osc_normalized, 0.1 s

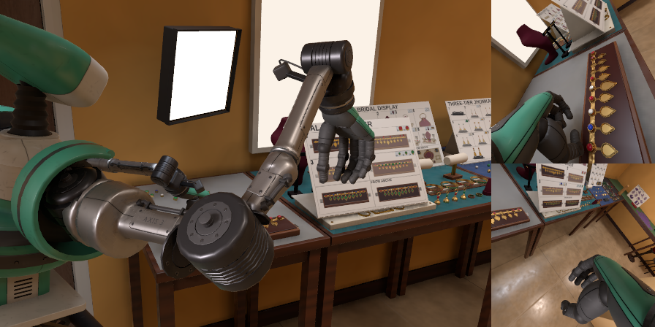R 419 -443 338, -19 0 -98, 98 0 -19, 36, tips 15 21 124, 21 72 125, 4 72 125, -12 73 122, -27 75 109. L 500 42 43, 7 1 -100, -99 -15 -7, 10, tips 17 -29 106, 18 -66 107, 6 -42 72, -10 -40 65, -21 -39 59. Base. Camera -219 -862 600, 67 67 -31, 71 -70 2

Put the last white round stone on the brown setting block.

[0.000, 0.000, 0.000, 0.000, 0.000, 0.000, 0.24, 0.000, 0.000, 0.000, 0.000, 0.000, 0.000, 0.000, 0.000, 0.000, 0.000, 0.000, 0.000, 0.000, 0.000, 0.000, 0.039, 0.145, -0.011, 0.001, -0.001, -0.014, 0.74, 0.000, 0.000, 0.000, 0.000, 0.000, 0.000, 0.000, 0.000, 0.000, 0.000, 0.000, 0.000, 0.000, 0.000, 0.000, 0.000, 0.000, 0.000]
